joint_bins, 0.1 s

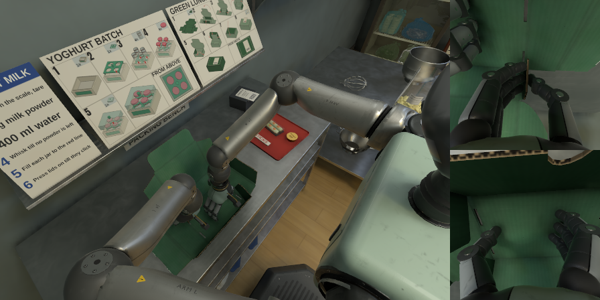R joints 93 6 -121 88 -58 3 83, 500 -14 19, 1 0 -100, 2 100 0, 91, tips 0 -51 144, 23 57 146, 0 57 146, -23 50 146. L joints 93 29 -116 103 -58 -22 69, 566 123 62, 35 -3 -94, 6 100 -1, 0, tips 0 10 145, 23 -6 147, 0 -6 147, -23 -7 147. Torso joints 759. Base. Camera 174 314 886, 44 -49 -76, -77 -63 -4

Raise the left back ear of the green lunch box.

128 128 128 128 128 128 128 189 128 128 128 128 128 128 128 128 128 128 128 128 126 131 126 133 133 117 128 0 128 128 128 128 128 128 128 128 128 128 128 128 128 128 128 128
